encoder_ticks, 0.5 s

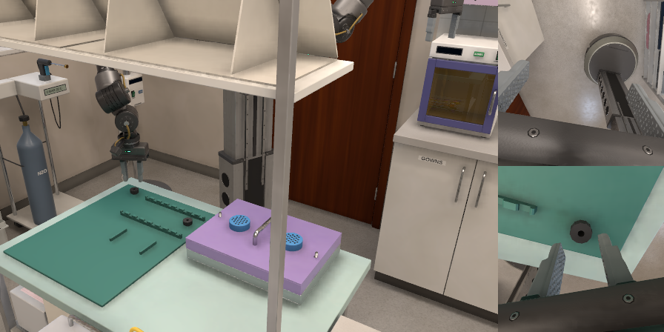R joints 87 137 -137 127 -46 -25 -75, -14 -525 68, 0 0 -100, -59 -81 0, 39. L joints -12 140 26 114 -72 47 139, 399 412 511, 0 0 -100, 0 -100 0, 110. Torso joints 927. Base. Camera 1314 -957 760, -75 50 -43, 55 83 1
3033,3611,489,3497,1523,1761,1191,39,1917,3639,2349,3344,1227,2578,3630,110,927,0,0,2048

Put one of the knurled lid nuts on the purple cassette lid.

3128,3614,396,3426,1546,1734,1132,39,1916,3639,2349,3344,1228,2577,3631,110,928,0,0,2048
